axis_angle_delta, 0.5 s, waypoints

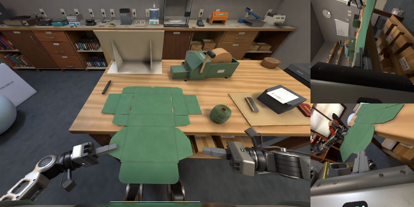R 242 -191 30, 26 91 -31, 74 -40 -54, 0. L 260 165 11, 33 -94 -8, -3 7 -100, 2. Base. Head 0 49. Camera 118 0 439, 66 0 -75, 0 -100 0

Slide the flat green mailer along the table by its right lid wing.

right position: 0.0 0.0 -0.1; rotation: -0.01 0.69 -0.72 0.3
left position: -0.9 1.2 0.1; rotation: -0.46 -0.16 0.87 0.2; gripper: 0.0
base: 0.0 0.0 0.0
head: -0.2 0.0
